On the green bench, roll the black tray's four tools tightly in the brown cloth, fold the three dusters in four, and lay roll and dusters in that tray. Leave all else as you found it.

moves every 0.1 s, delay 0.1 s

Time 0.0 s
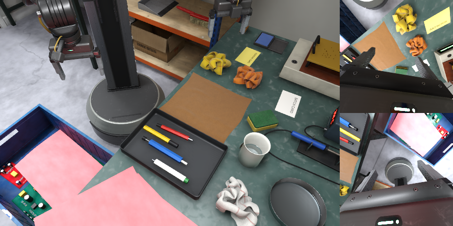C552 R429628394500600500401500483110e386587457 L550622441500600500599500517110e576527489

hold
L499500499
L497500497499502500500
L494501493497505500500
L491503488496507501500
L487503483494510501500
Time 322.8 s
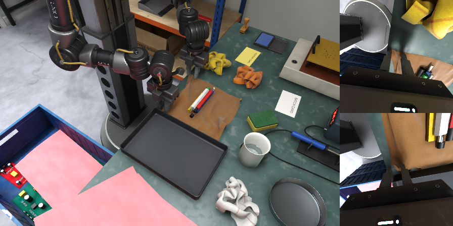C552 R492677399500600500582500442024e416620415 L524677445500600500582500442026e510621521

R500505500 L500505500
R500505500 L500505500
R500504500 L501504500500500500497
R500502500500500500497 L501502500500500500496
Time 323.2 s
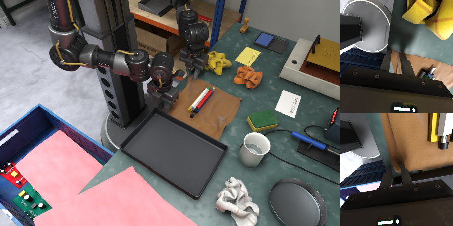C552 R492679399500600500582500442023e416620414 L523679445500600500582500442026e510621521

R500501500500500500496 L500502500500500500497
R501501499500500500505 L501502499
R501501499500500500505 L502502499500500500495
R501501499 L503502498
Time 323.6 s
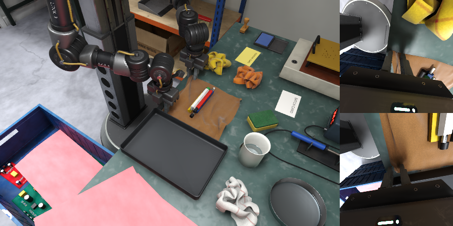C552 R493679399500600500582500442019e416620414 L524679445500600500582500442021e510621521

R502501499500500500497 L503502498500500500496
R502501498 L503502498
R502501498500500501497 L503502498500500500496
R503501498 L504502498
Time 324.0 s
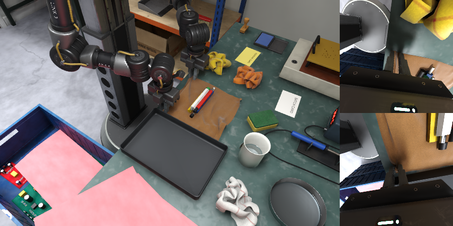C552 R493679398501600500582499442008e417620414 L524679445500600500582500442009e509621520

R503501498500500500497 L504502498500500500497
L504502498
R502501499501500500497 L504502498500500499497
R503502498 L504502497
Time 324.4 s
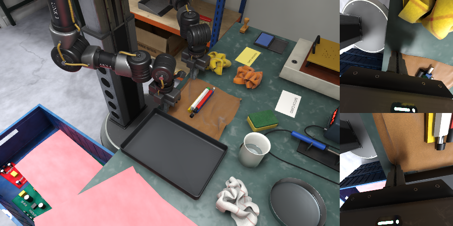C552 R494679398500600500582500442003e418620414 L525679444500600500581501442003e509621519

L504502497
R503501498499500500504 L504502498499500500504
hold
hold
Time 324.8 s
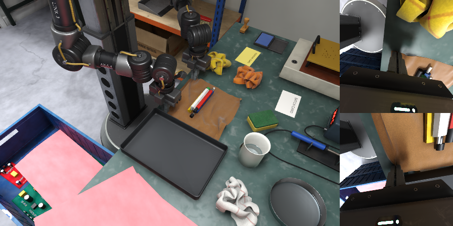C552 R494679398500600499582500442002e419620413 L526679443500600500581500442002e509621519

hold
hold
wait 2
R501499499 L502500499
R501497499 L502497499
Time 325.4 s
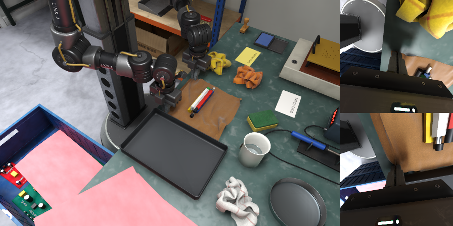C552 R495679397500600499582500442003e419620414 L526679443500600500581500442002e510621519

R501494499 L503494499
R501491499 L503492499
R501489499 L502490499
R501489499 L503489499
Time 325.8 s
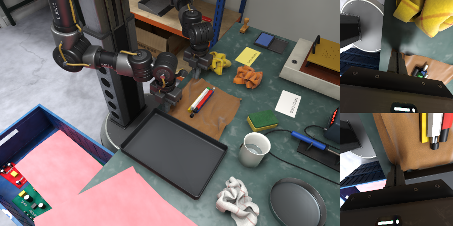C552 R495676397500600500582500442003e419620414 L527676443500600500581500442002e511621519

R503487497 L505487498
R506484496 L507485496
R508483494 L508483494
R509484493 L510483494
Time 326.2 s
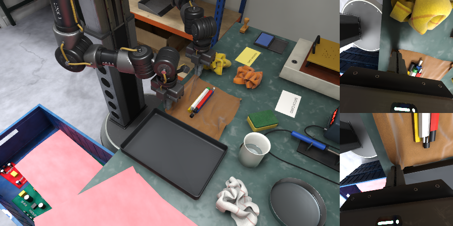C552 R497670396500600500582500442003e421620414 L529670441500600499581499442002e512621518

R511485492 L511484493
R513486490 L513487492
R514489489 L515490491
R514493490 L515493491
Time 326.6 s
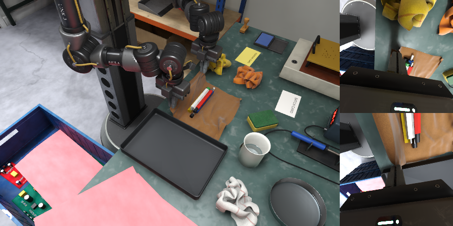C552 R502663391500600500582500442003e429621413 L535664438500600500581500442002e515621512

R513496491 L514496491
R511498492 L511498492
R510500492 L511499493
R510500493 L510500493
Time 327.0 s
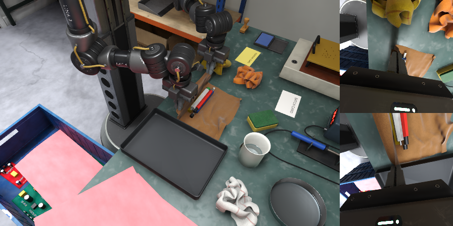C552 R507662387500600500582500442003e435621411 L541662434500600500581500442002e516621507

R510500493 L510500494
R508500494 L508500495
R504500497 L505500497
L502500499
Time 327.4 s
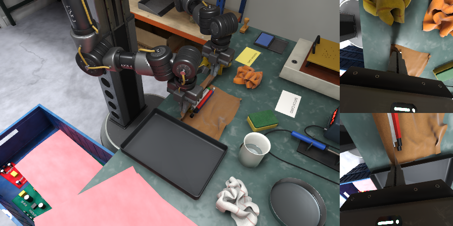C552 R511662385500600500582500442003e438621410 L544663432500600500581500442002e517620504

hold
R500500500
hold
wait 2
R505501496 L505501497
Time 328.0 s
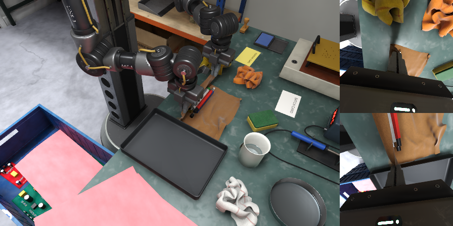C552 R511662385500600500582500442003e438621410 L544663432500600500581500442002e518620504

R509503493 L509503494
R511505492 L511505492
R510506493 L510506493
R508506494 L509506495
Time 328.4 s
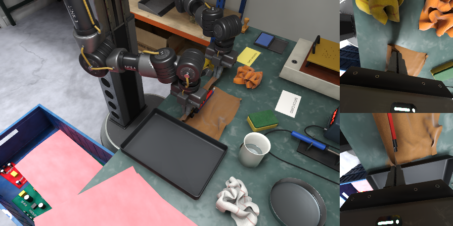C552 R514664383500600500582500442003e442621409 L547664429500600500581500442002e518620501

R507506496 L507506496
R506507496 L506507496
R505508496 L506508496
R504509497 L505509497
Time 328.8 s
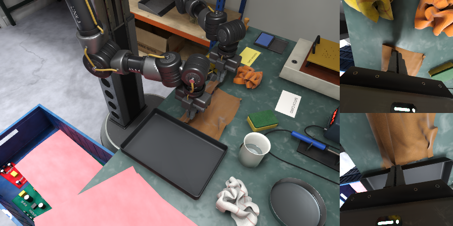C552 R517667380500600500582500442003e445621407 L550667427500600500581500442002e519619498

R503509498 L503509498
R502508498 L502508498
R501507499 L501507499
R501506500 L501506500
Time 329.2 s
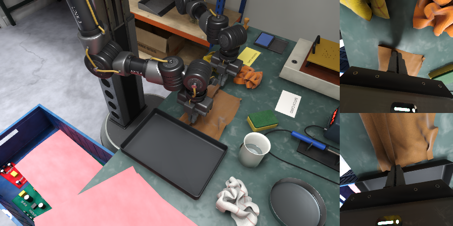C552 R519670380500600500582500442003e446621406 L552671426500600500581500442002e519619497

R501506500 L500506500
R500505500 L500505500
R500504500 L499504500
R499503501 L499503500
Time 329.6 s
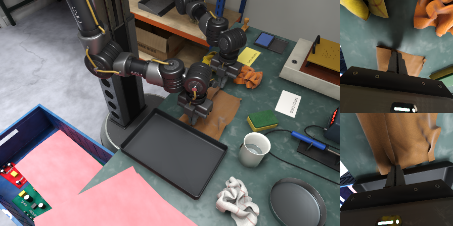C552 R519673380500600500582500442003e446621406 L552673426500600500581500442002e519619496

R499503501 L499503500
hold
hold
hold
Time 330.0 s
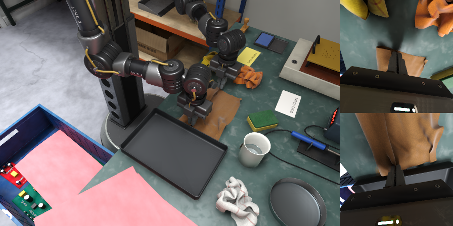C552 R519674380500600500582500442003e446621406 L551674426500600500581500442002e519619496

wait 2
R500501500 L500501500
R501502500 L500502500
R501502500 L500503500
R500502500500500500510 L500502500500500500510
R500502500500500500506 L501501500500500500506
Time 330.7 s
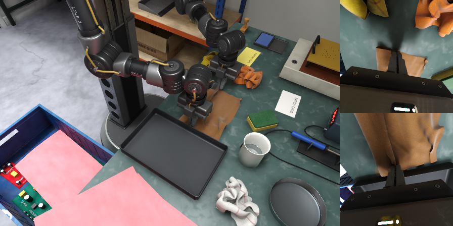C552 R519675380500600500582500442003e446621406 L551675426500600500581500442002e519619496

R501501499500500500511 L502501499500500500512
R503500498 L503501498
R504500498 L503500498
hold
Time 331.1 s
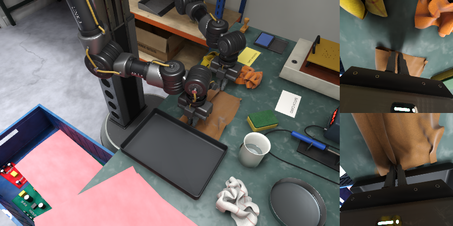C552 R520675379500600500582500442014e447621406 L552676425500600500581500442014e519618495

hold
L500500500
hold
hold
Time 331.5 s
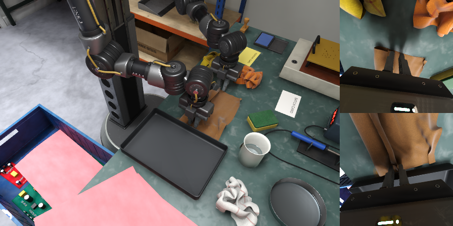C552 R520675379500600500582500442014e447621406 L553676425500600500581500442014e519618495

hold
hold
R502500498500500500503 L502500498501500500500
R505501496500500500504 L505500496501500499504
R507501495 L507500495501500499500
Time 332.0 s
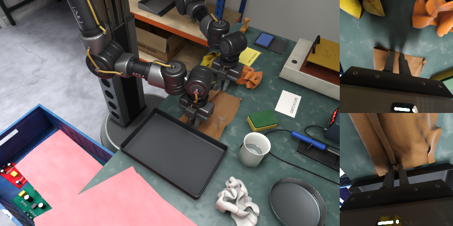C552 R521675378500600500582500442018e448620405 L554676424501600501581500442014e520618494

R507500495 L507501495501500500506
R507500495 L507500495501500500500
R507499496500500500504 L507499496501500499500
R506496496 L506496496
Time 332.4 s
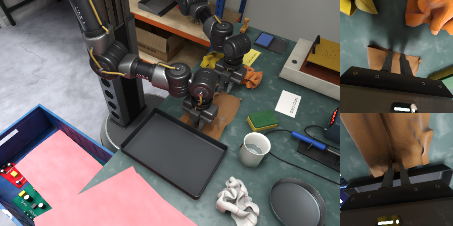C552 R524676376500600500582500442022e451620404 L556676422501600502581500442020e522617492

R507492496 L507493496501500499504
R507490496 L507490496502500499500
R507489495500500500503 L507489496
R508491494 L508491494
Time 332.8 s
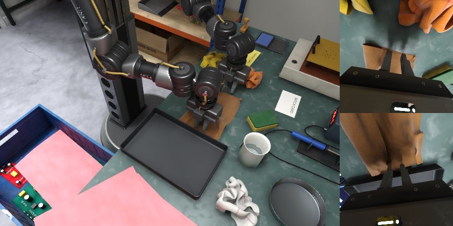C552 R527672374500600500582500442025e455619403 L560672420503600504581500442024e526615489

R511493493 L508493493
R512495492 L509494492
R512495492 L510495492
R508497495 L506498495
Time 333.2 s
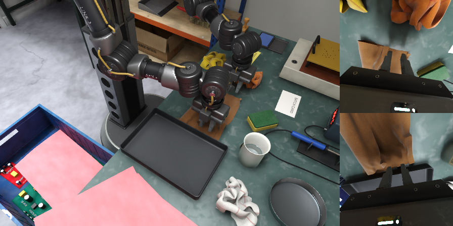C552 R531669371500600500582500442025e458618401 L563669417503600504581500442024e528614486

L502499498500500499500
hold
hold
R502499499 L502500499
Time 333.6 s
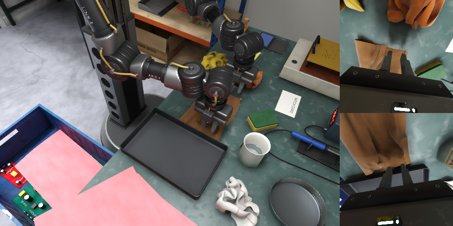C552 R532669371500600500582500442025e461617400 L564669416503600504581500442024e529613484

R506499496 L505499496
R509499494 L506499494
R508500495 L505500494
R506500497 L504500495
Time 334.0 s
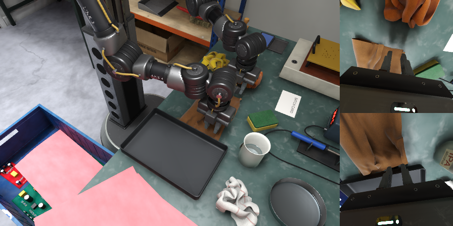C552 R535669369499600500582500442025e464616398 L566669414503600504581500442024e530612482

R505500498 L503500496
R504501498 L503501496
R503502498 L502502496
R502502499 L501502497
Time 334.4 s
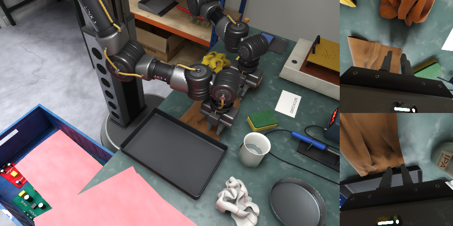C552 R537669368500600500582500442025e465615397 L567670413503600504581500442024e531611480

L500501499
R500500500
hold
hold
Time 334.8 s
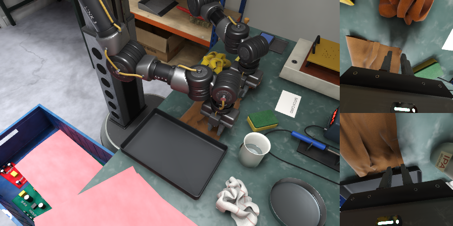C552 R537670368500600500582500442025e466615397 L567670412503600504581500442024e531611480

R502505499 L502505498
R503510498 L504510497
R504511498 L505511496
R503510499 L504510497
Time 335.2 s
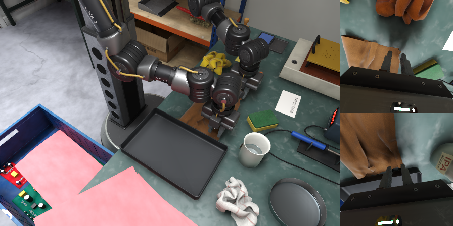C552 R538673367499600500582500442025e467615397 L569673411503600504581500442024e532610478

R502509499 L502509498
R501508499 L502508499
R501507499500500499500 L501507499
R501506500 L500506499
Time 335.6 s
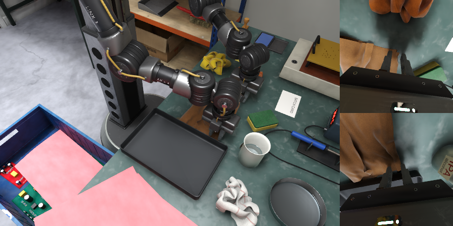C552 R539677366500600500582500442025e468614396 L569677410503600504581500442024e532609476

R500506501 L500506500
R500505500 L500505500
R500505500 L500504500
R500504500 L500504500e504500501
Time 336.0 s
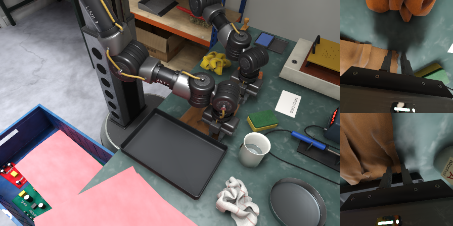C552 R539679367500600500582500442025e468614396 L569679410503600504581500442024e532609475

R500502500500500500497
R500501500500500500494 L500502501500500500494
R499501501 L499502501
R498501501500500500493 L498502502500500500493
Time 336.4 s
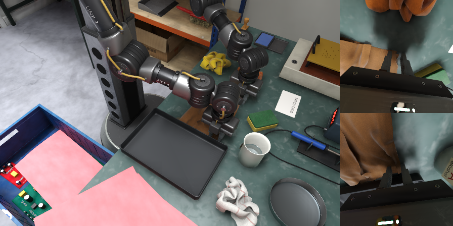C552 R539679367500600500582500442025e468614396 L569679410503600504581500442019e533609476

R498501501500500500504 L498502502500500500496
R498501502 L498502502500500500494
R498501502500500500504
R498501501500500500504 L499502501500500500497
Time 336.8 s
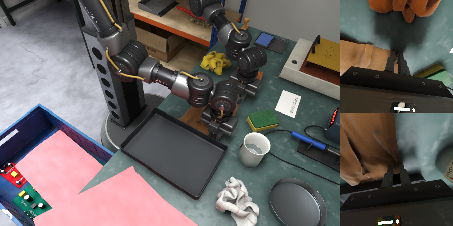C552 R538679367500600500582499442019e467615396 L568679411503600504581500442011e533609477

R497501501 L498502502
R498501501500500500504 L498502502500500500497
R498501501 L498502502
R498501501500500500497 L498502502
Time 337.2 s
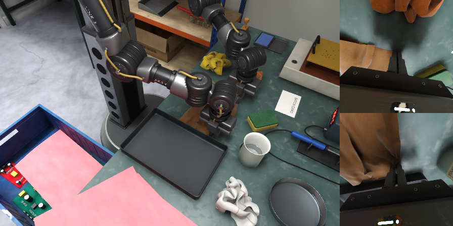C552 R537679368501600499582499442007e466615397 L568679411503600504581500442002e532610477

R497501502
L497502503500499500497
R498501501
R499501501501500501497
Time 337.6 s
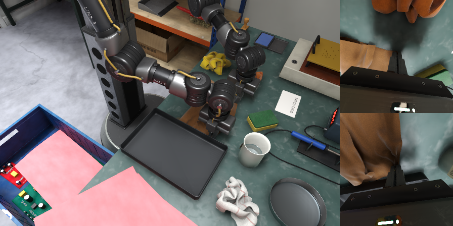C552 R537679368501600499582499442003e465616397 L567679412503600504582499442002e532610478

R499501500 L499502501501501500504
hold
R499501500500500500504
hold
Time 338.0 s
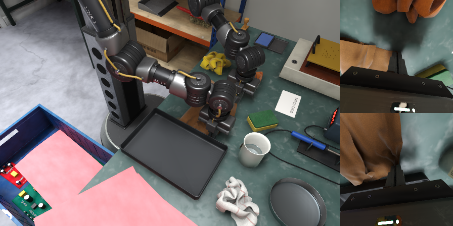C552 R537679368500600500582500442003e465616397 L567679412503600504581500442002e532610478

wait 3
R499499500 L499500502
R499497500 L499497503
R500493500 L500494503
R500490500 L501491502
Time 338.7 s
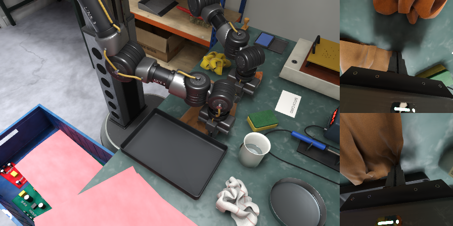C552 R536678368500600500582500442003e465616398 L567678413503600505581500442002e531611479

R500489500 L501489502
R499488500 L500488502
R497485501499500499500 L499486503499499499500
R495482503498500498500 L498483505498499498500
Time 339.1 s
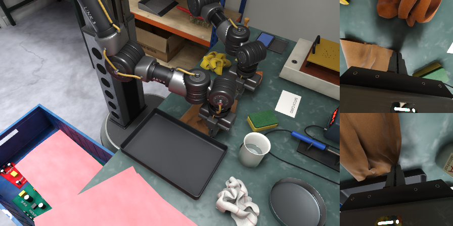C552 R536673368500600500582500442003e463616398 L567673413503600504581500442002e531612481

R493480505498500497500 L495481508498500497500
R491479506498500497500 L493480509498501497500
R488480506498500497500 L491481509498500497500
R488481507498500497500 L489482509497500497500
